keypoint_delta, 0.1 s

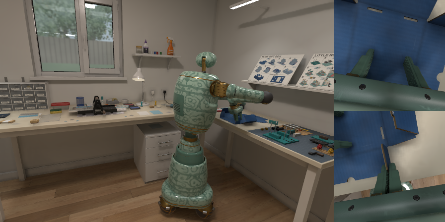R 636 456 1506, 34 93 13, 38 -1 -92, 3. L 703 484 1627, 14 93 -35, -92 0 -38, 60. Base. Camera 501, 1 26 97, 100 -4 0

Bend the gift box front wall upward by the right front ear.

R514490506489504502493505494 L500509499495500500503501503 B500500500
